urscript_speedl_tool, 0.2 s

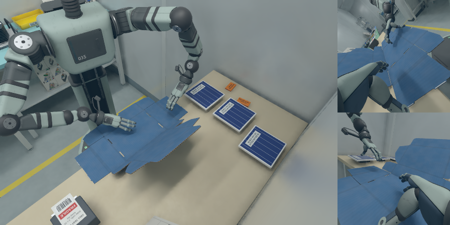R -205 875 688, 46 73 50, 85 -19 -50, 81, tips 13 -31 89, 17 110 90, 3 111 90, -22 94 96. L 55 847 795, 0 100 -1, 61 0 79, 81, tips 13 31 89, 17 -110 90, 3 -110 91, -11 -111 88. Base. Camera 1710, 1 76 65, 100 -2 0

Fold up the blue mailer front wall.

speedl(in_tool([-0.008, -0.174, 0.009, -0.30, -0.37, -0.77]), a=5) # right
rq_move(0) # right
set_thumb([0.000, 0.000, 0.000]) # right
set_index([0.000, 0.000, 0.000]) # right
set_middle([0.000, 0.000, 0.000]) # right
set_ring([0.013, 0.030, -0.017]) # right
speedl(in_tool([0.002, 0.001, -0.001, 0.00, 0.00, 0.00]), a=5) # left
rq_move(0) # left
set_thumb([0.000, 0.000, 0.000]) # left
set_index([0.000, 0.000, 0.000]) # left
set_middle([0.000, 0.000, 0.000]) # left
set_ring([0.000, 0.000, 0.000]) # left
set_base([0.000, 0.000, 0.00])
